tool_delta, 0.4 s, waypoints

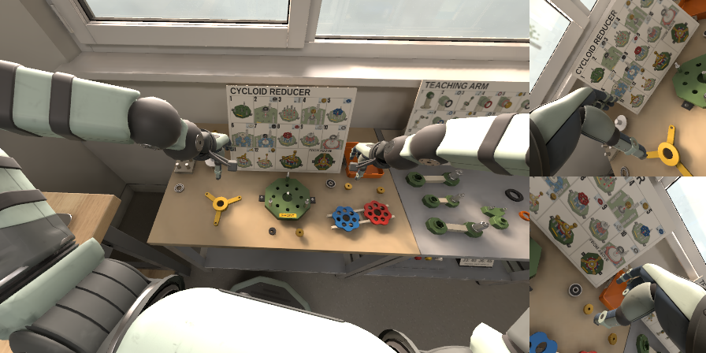R 276 490 362, 0 100 -1, 3 1 100, 43, tips 13 1 104, 13 77 105, 5 37 62, -9 34 56. L -110 426 333, 0 100 0, -21 0 -98, 81, tips 13 10 103, 18 -89 104, 3 -89 105, -11 -90 102. Base. Head 12 56. Camera 636, 0 83 55, 100 0 0

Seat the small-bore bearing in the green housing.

R512510540499501464485t500510500i500490500m500500500r500500500 L500500500500500500500 B500500500
